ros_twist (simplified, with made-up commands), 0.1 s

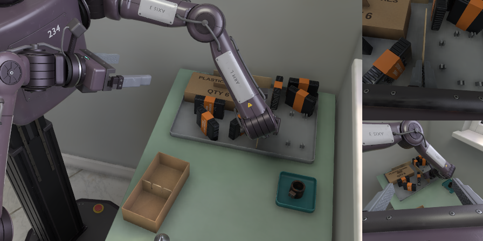R 328 64 478, 29 86 -42, 96 -26 13, 110. L 493 471 66, -24 67 -71, 94 34 1, 2. Base. Camera 832 -454 1052, -40 57 -72, 82 58 0

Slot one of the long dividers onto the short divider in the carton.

right_twist: {linear: {x: 0.000, y: 0.000, z: 0.000}, angular: {x: 0.00, y: 0.00, z: 0.00}}
right_gripper: {position: 0.110}
left_twist: {linear: {x: -0.004, y: -0.024, z: 0.202}, angular: {x: -0.01, y: 0.01, z: -0.37}}
left_gripper: {position: 0.003}
cmd_vel: {linear: {x: 0.000, y: 0.000}, angular: {z: 0.00}}
